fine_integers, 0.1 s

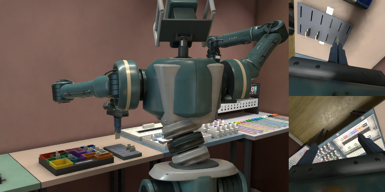R 385 -288 317, 0 0 -100, 0 100 0, 110. L 447 174 102, 0 0 -100, 87 50 0, 1. Base. Camera -1175 444 516, 96 -24 -15, -24 -97 0
38507,-28784,31663,-3,-31414,-11,11000,44658,17410,10246,15689,27178,-42,132,0,0,0

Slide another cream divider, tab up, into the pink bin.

38496,-28759,31664,-2,-31415,-4,11000,43493,21981,10546,11498,29195,-33,32,3,3,-1
